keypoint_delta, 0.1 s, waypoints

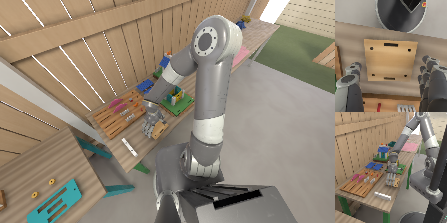R -95 755 362, -2 100 -2, -64 -3 -77, 152, tips 0 -93 176, 30 91 178, 0 90 179, -30 90 179. Base. Camera 813, 0 84 54, 100 0 0

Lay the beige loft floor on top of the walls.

R501509500t500501500i500500500m500500500r500500500 B500500500
